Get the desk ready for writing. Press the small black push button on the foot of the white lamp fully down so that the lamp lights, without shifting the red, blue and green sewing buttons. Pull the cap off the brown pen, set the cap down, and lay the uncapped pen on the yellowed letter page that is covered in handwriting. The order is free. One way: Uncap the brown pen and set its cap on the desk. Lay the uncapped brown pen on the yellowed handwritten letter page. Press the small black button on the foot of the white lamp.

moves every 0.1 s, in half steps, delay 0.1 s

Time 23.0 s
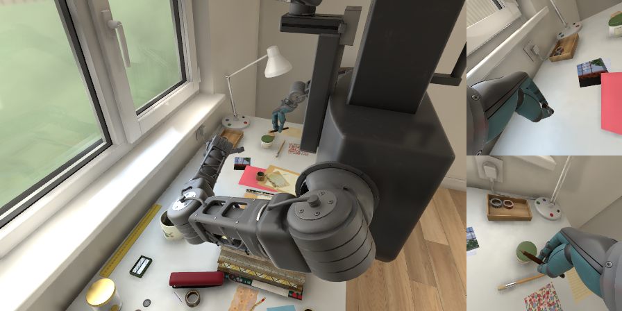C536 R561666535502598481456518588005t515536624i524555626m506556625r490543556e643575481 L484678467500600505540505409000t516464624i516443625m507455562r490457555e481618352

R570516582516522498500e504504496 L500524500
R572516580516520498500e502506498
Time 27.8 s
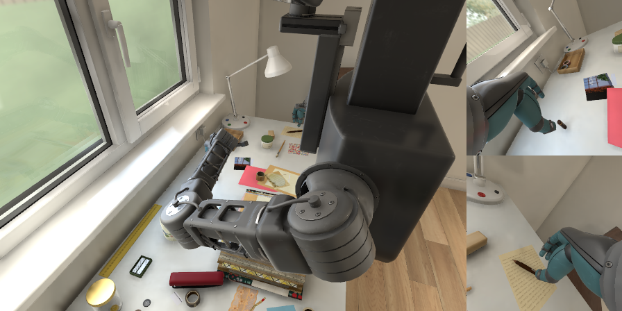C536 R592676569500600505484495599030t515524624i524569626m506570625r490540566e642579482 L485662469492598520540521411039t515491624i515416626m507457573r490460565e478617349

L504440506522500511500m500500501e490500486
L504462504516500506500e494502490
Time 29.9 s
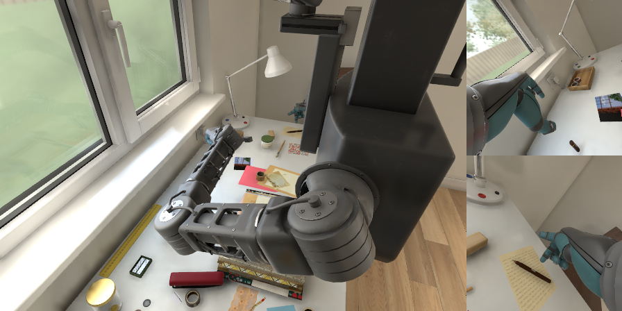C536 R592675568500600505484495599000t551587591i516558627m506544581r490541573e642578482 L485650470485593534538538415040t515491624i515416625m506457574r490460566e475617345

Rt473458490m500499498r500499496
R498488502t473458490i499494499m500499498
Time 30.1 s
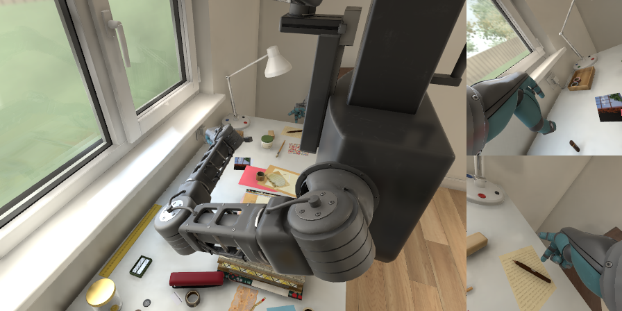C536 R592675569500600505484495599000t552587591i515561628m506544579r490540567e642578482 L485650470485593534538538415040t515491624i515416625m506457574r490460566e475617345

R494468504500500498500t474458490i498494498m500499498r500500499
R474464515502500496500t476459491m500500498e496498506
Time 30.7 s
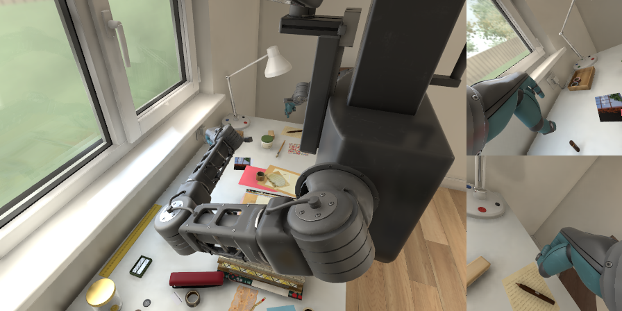C536 R577670576505599510486491599000t530550582i516551626m506544575r490540566e636579488 L485650470485593534538538415040t515491624i515416625m506457574r490460566e475617345

R401522539520512491500t497497498
R399518539522510491500t499498499i497500499
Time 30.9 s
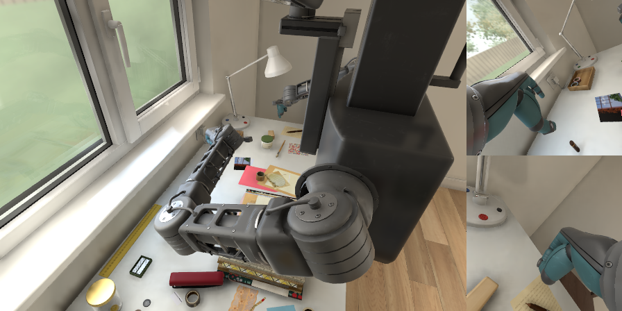C536 R567673580509598516489485598000t526545580i517549625m506544575r490540566e626581494 L485650470485593534538538415040t515491624i515416625m506457574r490460566e475617345

R399510541520508493500i497502500e385510546
R401502541520506495500
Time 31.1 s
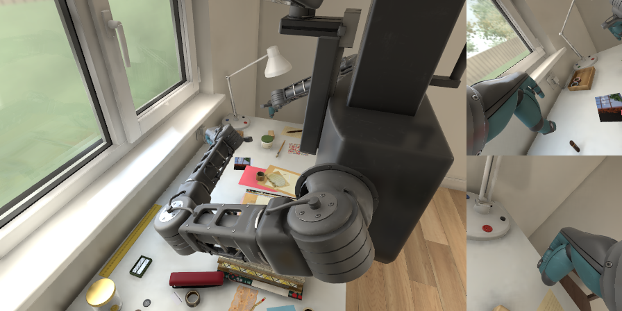C536 R556674585512596523492478597000t526544580i517547624m506544575r490540566e614583500 L485650470485593534538538415040t515491624i515416625m506457574r490460566e475617345

R403490545520504497500
R407486545516500498500
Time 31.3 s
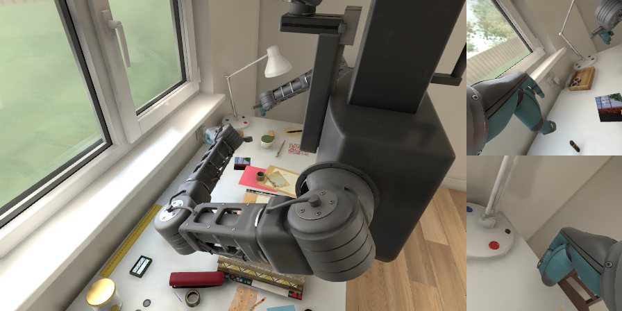C536 R548674589514595529494472596000t526543580i517547624m506544575r490540566e601584503 L485650470485593534538538415040t515491624i515416625m506457574r490460566e475617345

R410476549514494504500
R418474552510486510500
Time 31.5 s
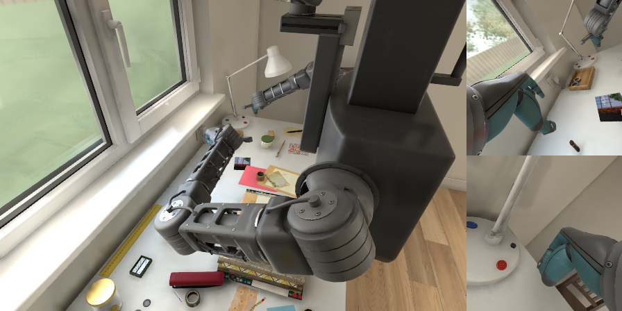C536 R535672595514592535493465593000t526543580i517547624m506544575r490540566e590586504 L485650470485593534538538415040t515491624i515416625m506457574r490460566e475617345

R430482552504476514500
R449500542499472518500
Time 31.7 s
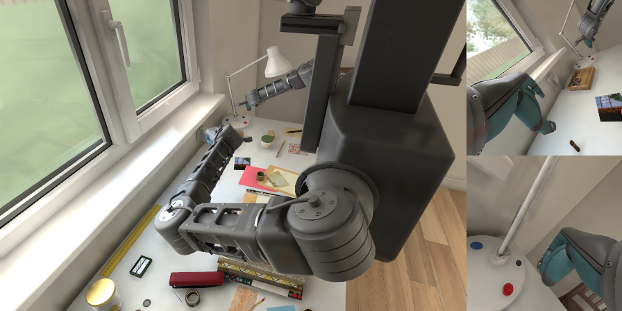C536 R526669601508592539489462592000t526543580i517547624m506544575r490540566e583587504 L485650470485593534538538415040t515491624i515416625m506457574r490460566e475617345

R469522529497472518500
R488538514496478514500
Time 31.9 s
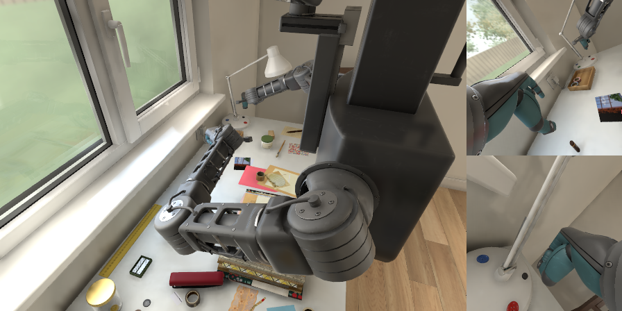C536 R520670605497592538482462591000t526543580i517547624m506544575r490540566e578589504 L485650470485593534538538415040t515491624i515416625m506457574r490460566e475617345

R498544504
R502534500
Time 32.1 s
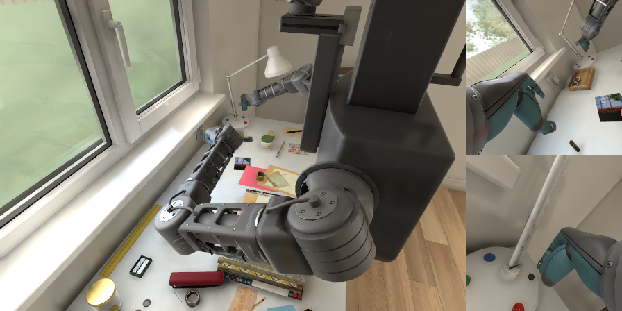C536 R519674606491593536477463590000t526543580i517547624m506544575r490540566e576593503 L485650470485593534538538415040t515491624i515416625m506457574r490460566e475617345

R500518500
hold
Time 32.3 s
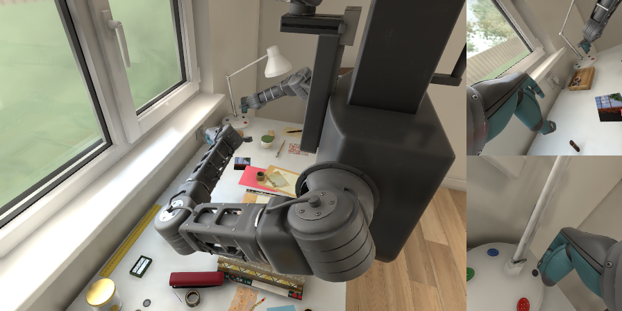C536 R519677606491593536477463590000t526543580i517547624m506544575r490540566e574596502 L485650470485593534538538415040t515491624i515416625m506457574r490460566e475617345

hold
hold
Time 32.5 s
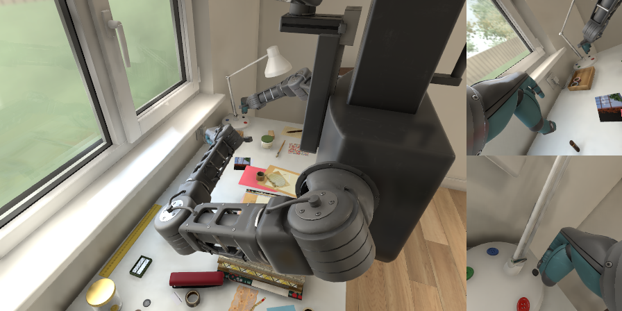C536 R519677606491593536477463590000t526543580i517547624m506544575r490540566e573596502 L485650470485593534538538415040t515491624i515416625m506457574r490460566e475617345

R500502500
R502506500
R502508500
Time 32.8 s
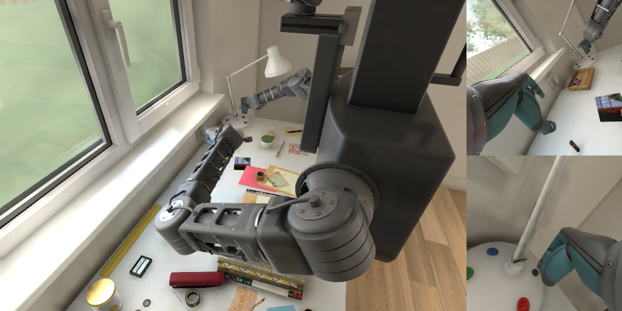C536 R519678606491593536477463590000t526543580i517547624m506544575r490540566e573596502 L485650470485593534538538415040t515491624i515416625m506457574r490460566e475617345

R502510500
R502510502
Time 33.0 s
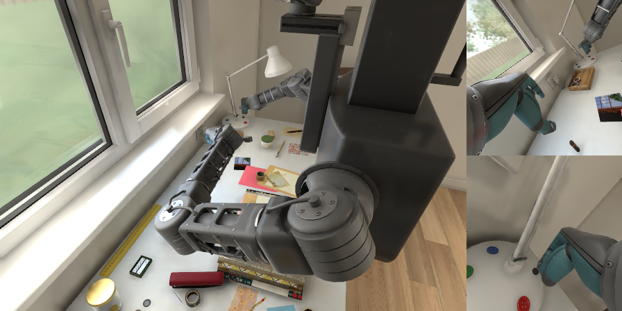C536 R519678606491593536477463590000t526543580i517547624m506544575r490540566e573597502 L485650470485593534538538415040t515491624i515416625m506457574r490460566e475617345

R504508502
R504510500
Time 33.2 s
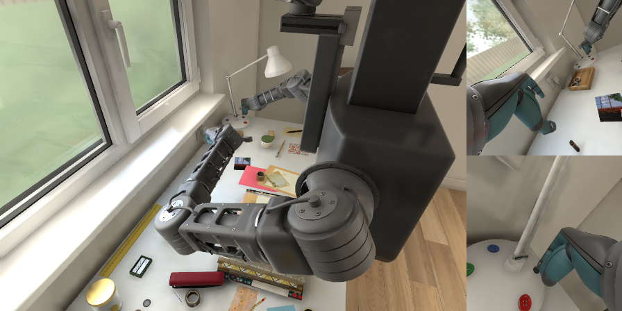C536 R520680606491593536477463590000t526543580i517547624m506544575r490540566e572598501 L485650470485593534538538415040t515491624i515416625m506457574r490460566e475617345

R502510500
R500510500
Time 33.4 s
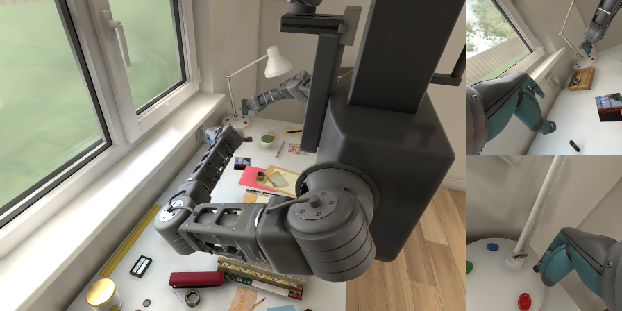C536 R520681606491593536477463590000t526543580i517547624m506544575r490540566e572599501 L485650470485593534538538415040t515491624i515416625m506457574r490460566e475617345

R500508500
R502508500
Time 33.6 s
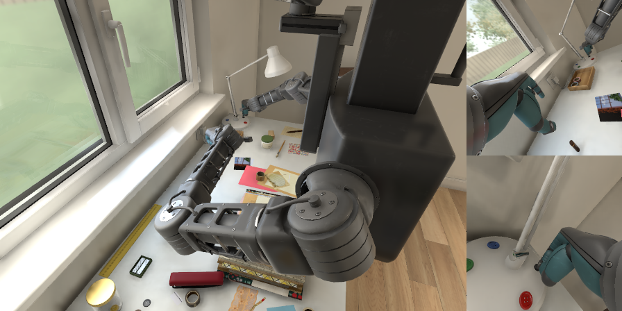C536 R520681606491593536477463590000t526543580i517547624m506544575r490540566e571600501 L485650470485593534538538415040t515491624i515416625m506457574r490460566e475617345

R502508502
R500508500
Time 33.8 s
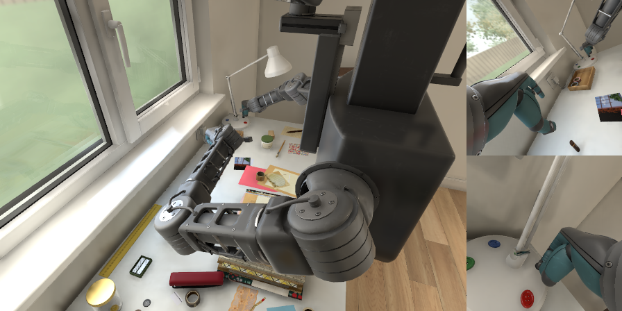C536 R520682606491593536477463590000t526543580i517547624m506544575r490540566e571601500 L485650470485593534538538415040t515491624i515416625m506457574r490460566e475617345

R500508500
R500508500
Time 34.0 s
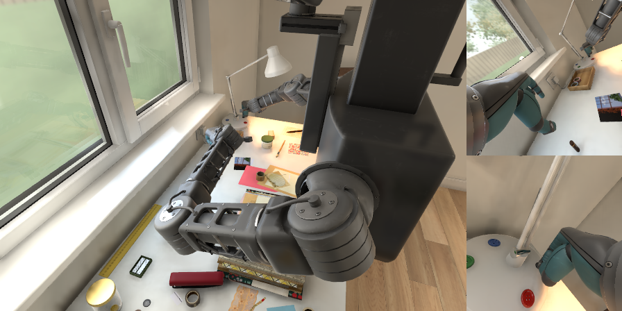C536 R520683606491593536477463590000t526543580i517547624m506544575r490540566e570602500 L485650470485593534538538415040t515491624i515416625m506457574r490460566e475617345

R500510498
R500514496
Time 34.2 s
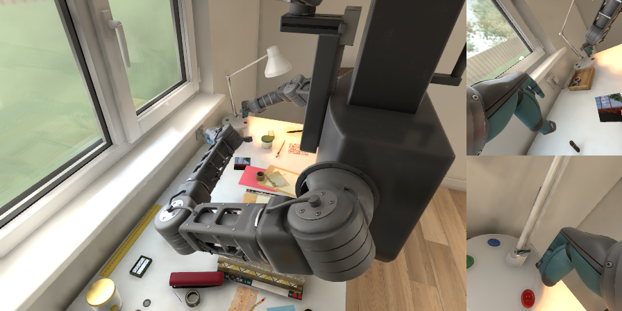C536 R520683607491593536477463590000t526543580i517546624m506544575r490540566e569602499 L485650470485593534538538415040t515491624i515416625m506457574r490460566e475617345

R500516496
R500500496
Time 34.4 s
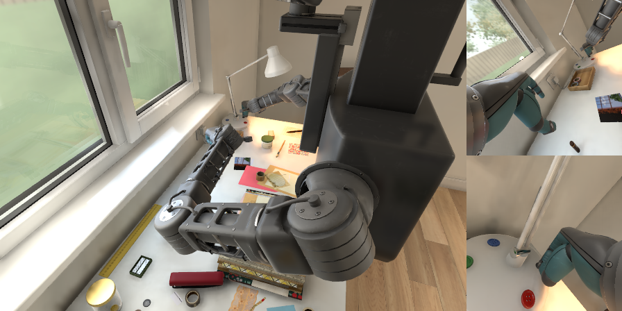C536 R520683607491593536477462590000t526543580i518545624m506544575r490540566e569603499 L485650471485593535538538415040t515491624i515416625m506457574r490460566e475617345

Ri496508502
Ri496505501
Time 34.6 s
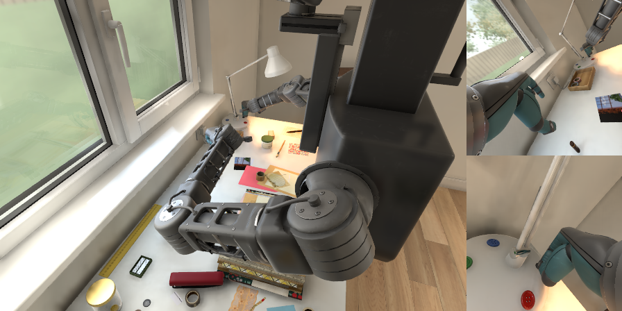C536 R520683607491593536477463590000t526543580i518546624m506544575r490540566e569602500 L485650470485593534538538415040t515491624i515416625m506457574r490460566e475617345

Ri496506501
Rt499500499
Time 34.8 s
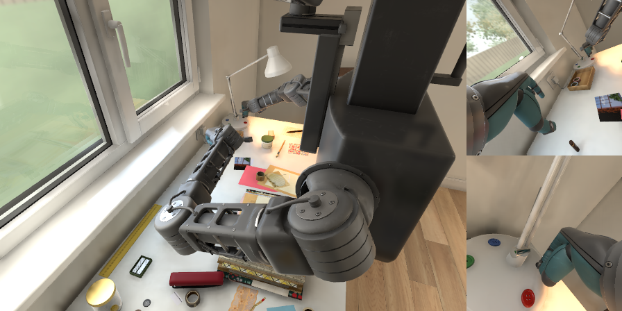C536 R520683606491593536477463590000t526543580i517547624m506544575r490540566e569602500 L485650470485593534538538415040t515491624i515416625m506457574r490460566e475617345

Rt498500499i497506502
R500492498
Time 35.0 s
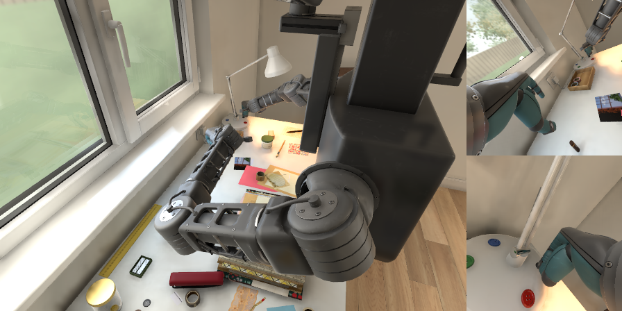C536 R520683606491593536477463590000t525543580i517547624m506544575r490540566e569602500 L485650470485593534538538415040t515491624i515416625m506457574r490460566e475617345

R500476498t498501499i498505501
R504454498502504498500t498501499
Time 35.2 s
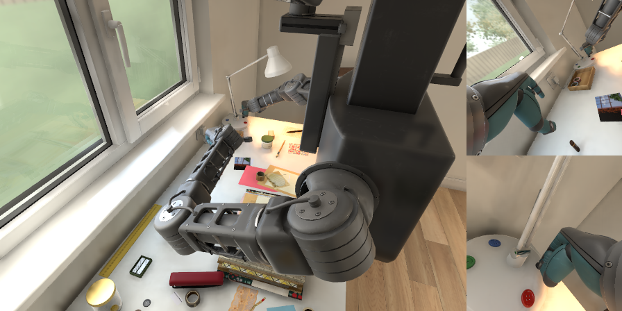C536 R520683606491593536477463590000t524543580i517550625m506544575r490540566e570601500 L485650470485593534538538415040t515491624i515416625m506457574r490460566e475617345

R508436494502510494500i500497499
R521434483502516490500t499500500i500498500
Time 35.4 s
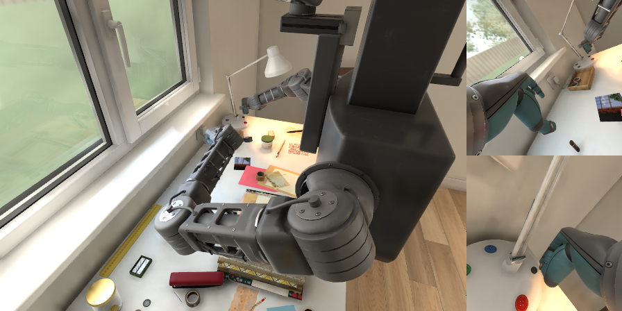C536 R521676606493593537478462590000t523544580i516552626m506544575r490540566e574597502 L485650470485593534538538415040t515491624i515416625m506457574r490460566e475617345

R537448469500522486500i500496499
R557472460498522484500
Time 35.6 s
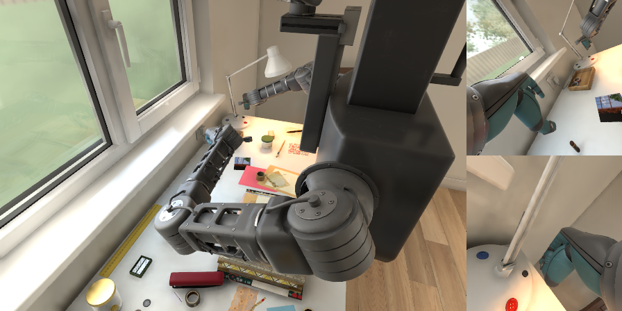C536 R524669604499592538483462591000t522544580i517551626m506544575r490540566e580591504 L485650470485593535538538415040t515491624i515416625m506457574r490460566e475617345

R569498454494516488500t499500500i500498499
R575516454490512492500
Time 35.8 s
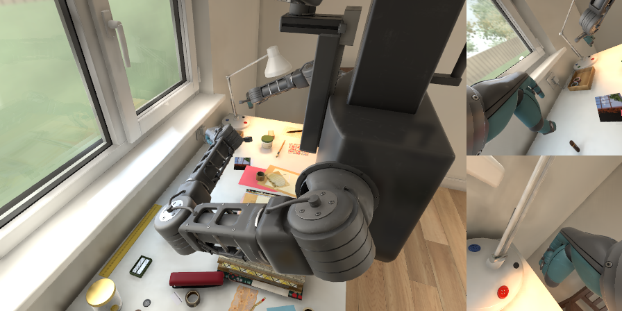C536 R531667599507592537488464592000t522544580i517547624m506544575r490540566e587587504 L485650470485593534538538415040t515491624i515416625m506457574r490460566e475617345

R573520456490510494500
R561518464492508494500i500502501
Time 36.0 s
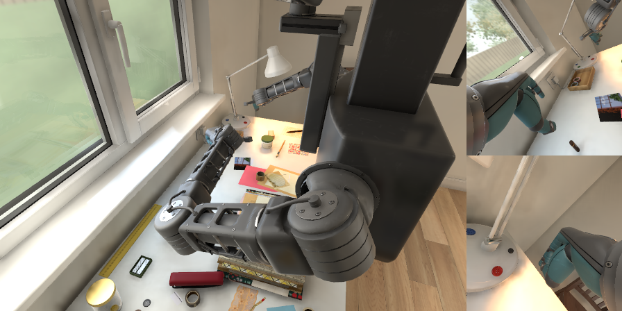C536 R539669594511593534491467594000t521544580i518546624m506544575r490540566e594585504 L485650470485593534538538415040t515491624i515416625m506457574r490460566e475617345

R543512475494506496500i500502501
R524508487
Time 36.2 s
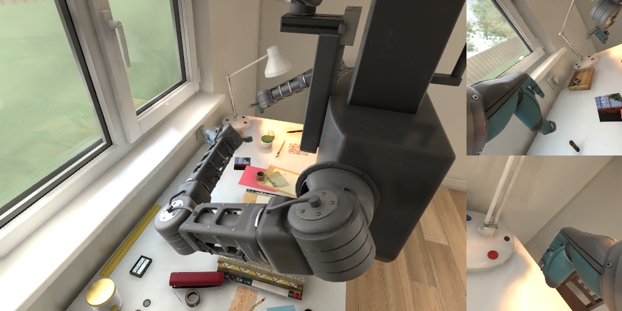C536 R546671590514594531493469595000t521544580i518546624m506544575r490540566e600584503 L485650470485593534538538415040t515491624i515416625m506457574r490460566e475617345

hold
hold
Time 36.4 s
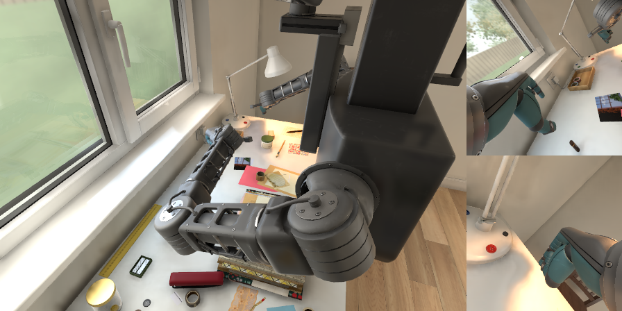C536 R548672589515594530494470595000t521544580i518548624m506544575r490540566e602584503 L485650470485593534538538415040t515491624i515416625m506457574r490460566e475617345

hold
Rt500500502i499503501
Rt499499517i498517504m500501511r500499505
